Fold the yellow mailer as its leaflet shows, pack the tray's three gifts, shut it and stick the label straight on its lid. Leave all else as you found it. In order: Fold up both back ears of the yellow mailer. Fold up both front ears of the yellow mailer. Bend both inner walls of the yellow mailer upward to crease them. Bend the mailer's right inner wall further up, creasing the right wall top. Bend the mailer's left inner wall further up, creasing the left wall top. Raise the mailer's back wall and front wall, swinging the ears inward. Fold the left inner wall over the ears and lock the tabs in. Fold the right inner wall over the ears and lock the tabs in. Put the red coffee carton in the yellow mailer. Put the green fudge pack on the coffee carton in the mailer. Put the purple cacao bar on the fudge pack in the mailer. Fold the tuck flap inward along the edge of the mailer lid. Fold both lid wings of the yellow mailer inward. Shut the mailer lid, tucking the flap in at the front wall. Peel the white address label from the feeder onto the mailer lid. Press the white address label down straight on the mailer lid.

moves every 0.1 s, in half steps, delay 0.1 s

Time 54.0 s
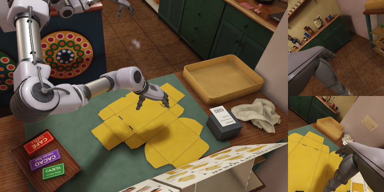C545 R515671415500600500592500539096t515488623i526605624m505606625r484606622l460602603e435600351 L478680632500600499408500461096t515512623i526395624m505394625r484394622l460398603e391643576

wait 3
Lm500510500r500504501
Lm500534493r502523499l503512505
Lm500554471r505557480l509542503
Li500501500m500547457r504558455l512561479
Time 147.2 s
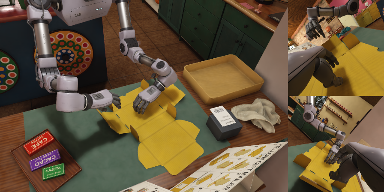C545 R468676416530593522575463555034t515523624i523572625m505572625r487573622l466573609e395670451 L505710443471593477573537557047t513490625i523428625m505428625r487427622l466427609e488675528

R548510536 L551458539t501494500
R560526544 L572466552t502485500
R563536549 L581472560t502485499
R562538548 L579474561t501491499
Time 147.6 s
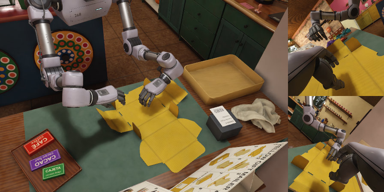C545 R478678423530593522575463555036t515522624i523572625m505572625r487573622l466573609e406674459 L516702452471593476573538557042t514485625i523428625m505428625r487427622l466427609e498677535

R560540547 L578478560
R559544545 L579482561t500498500
R557550544 L582490561
R553554540 L581494560
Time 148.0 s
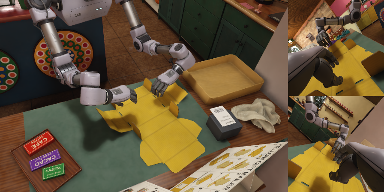C545 R490687433530593522575463555036t515522624i523572625m505572625r487573622l466573609e418676470 L532697465470593476573538557036t515479624i523428625m505428625r487427622l466427609e513675546

R550558537 L581496560
R544560535 L576500559
R537566528 L570508553
R526564521 L557514544
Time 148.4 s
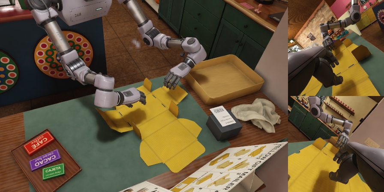C545 R500699441530593522575463555036t515522624i523572625m505572625r487573622l466573609e424677479 L548697477470592476573538557036t515479624i523428625m505428625r487427622l466427609e525670555

R513540509 L529510524
L509504508
hold
hold
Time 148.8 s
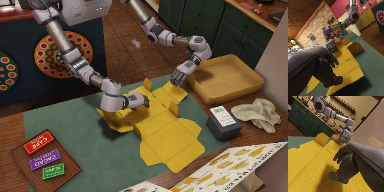C545 R503706443530593522575463555036t515522624i523572625m505572625r487573622l466573609e425677480 L554698482470592476573538557036t515479624i523428625m505428625r487427622l466427609e528669556

R517510511500502500500 L524506503501502499500
R535522518500504500500 L543514507503504497500
R532536516 L534538504
R514540505 L506560497
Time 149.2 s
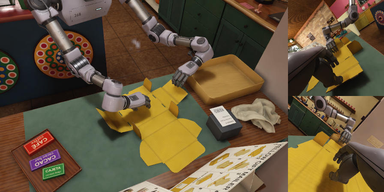C545 R507709445531593522576462554036t515522624i523572625m505572625r487573622l466573609e428676482 L560700483471593478574537556036t515479624i523428625m505428625r487427622l466427609e530665553

R494532497 L471554482
R487520496t499496501 L453526468500500500500
R486516495t499490502 L447502463
R480514492t498486503 L442490460
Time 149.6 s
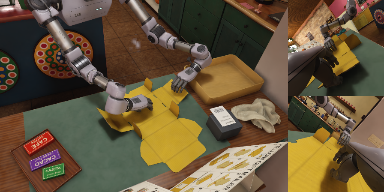C545 R508713444531593521576463554026t516531622i523572625m505572625r487573622l466573609e427676481 L554709478471593478574537556036t515479624i523428625m505428625r487427622l466427609e525668549

R477514490t498484504 L446480464
R480514492t498481504 L458470472
R486514498t498479504 L469460480
Rt498478503 L472454483
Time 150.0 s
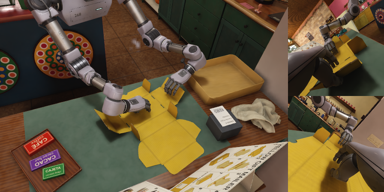C545 R505712442531593521576463554027t516530623i523572625m505572625r487573622l466573609e425677480 L545704471471593478574537556038t515481625i523428625m505428625r487427622l466427609e520671547

Rt497477502 L469452480t501496499
Rt498476502 L466454477
Rt497475502 L462458473t501496499
Rt497474501 L456464471t500496500
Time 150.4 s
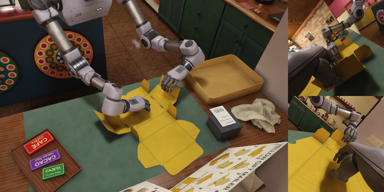C545 R505712442531593521576463554029t516528624i523572625m505572625r487573622l466573609e425677480 L539694467471593478574536556037t515480624i523428625m505428625r487427622l466427609e516672544

Rt497473501 L452472470t500496500
Rt497473501 L456482474
Rt498474500 L471490484
Rt498473500 L491494498
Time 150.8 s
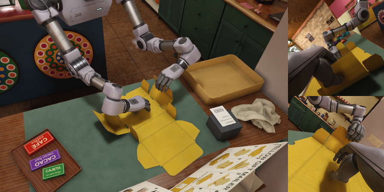C545 R505712441531593521576463554033t515524624i523572625m505572625r487573622l466573609e425677480 L530689461471593478574537556036t515479624i523428625m505428625r487427622l466427609e511673539

L521478519
R493522507 L546456536
R492512506 L557442544
R490496505 L549440539
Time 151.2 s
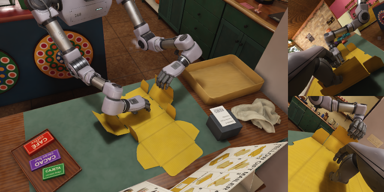C545 R505711441530593520576463554037t515520624i523572625m505572625r487573622l466573609e425677480 L536682465471593478574537556034t515477624i523428625m505428625r487427622l466427609e519670543

R486476501t499480500 L516456518499500499500t500501500
R486456495t500489500 L484480499496498496500t500502500
R481440488t501509501 L467502500487496488500
R479436484t501519500 L467514513478494480500
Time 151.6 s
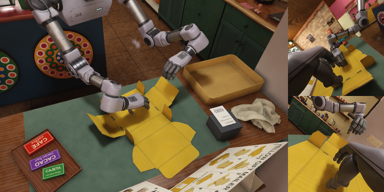C545 R502705441530593521576463554057t513500624i523572625m505572625r487573622l466573609e424677479 L538675468473593475575536556035t515478624i523428625m505428625r487427622l466427609e520671546

R480442487501500499500t501518500 L467520524473492476500
R478444483500500500500t501511499 L466520526473492476500
R484462467497500506500 L467520521473492476500
R493478448496498510500 L468520520475492474500
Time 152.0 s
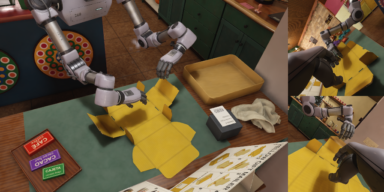C545 R498692437530593521576463554038t515520624i523572625m505572625r487573622l466573609e423676474 L532678472491590457578533554036t515479624i523428625m505428625r487427622l466427609e510681559

R499490439495498514500 L470520521475492474500
R498492436494498516500 L468522523472494474500
R497494438494498516500 L468522523472494474500
R499494439494498516500 L467522521473492476500
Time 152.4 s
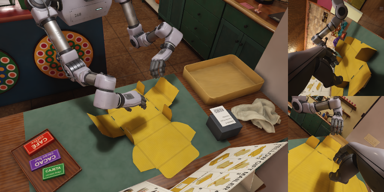C545 R497690425520596518578473556037t515521624i523572625m505572625r487573622l466573609e427667463 L526682475510580440581529552036t515479624i523428625m505428625r487427622l466427609e496688571

R498494436492498517500 L467522521475492474500
R499494439491498516500 L468522520475494474500
R497498443492498515500 L470522521473492473500
R498502452495500512500 L468526520473492476500
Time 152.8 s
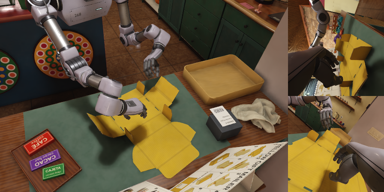C545 R496689412509599513580485558037t515521624i523572625m505572625r487573622l466573609e432655453 L520686479527564428583523551036t515479624i523428625m505428625r487427622l466427609e477691581

R491512468 L469540510482494484500
R489520482 L476548497492498490500
R493516493 L485536492
L494514495500500500500
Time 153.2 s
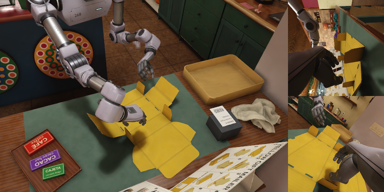C545 R494692406505599512580489558037t515521624i523572625m505572625r487573622l466573609e432651450 L515694480536552423583520552036t515479624i523428625m505428625r487427622l466427609e464690584

L500502500
hold
R497502497499498501500t500501500i500499500m500498500r500498500l500498500 L496500499t500499500i500502500m500502500r500502500l500502500
R485506484499496501500t500504500i500496500m500495500r500495500l501495500 L477500484497498503500t500495500i500505500m500505500r500505500l501505500
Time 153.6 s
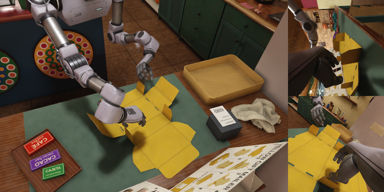C545 R494692406505599512580489558036t515521624i523572625m505572625r487573622l466573609e432651450 L514694480536552423583520552036t515479624i523428625m505428625r487427622l466427609e463690584

R475510471499496501500m500495500l501495500 L458504472495496506500r500505500
R476522476t500504500i500496500m500495500r500495500l501495500 L462520476t500496500i500505500m500505500r500505500l501505500
R491532489t500504500i500496500m500495500r500495500l501495500 L484534491501500501500t500496500i500505500m500505500r500505500l501505500
R503536503t500504500i500496500m500495500r500495500l501495500 L503536503504500496500i500505500m500505500r500505500l501505500
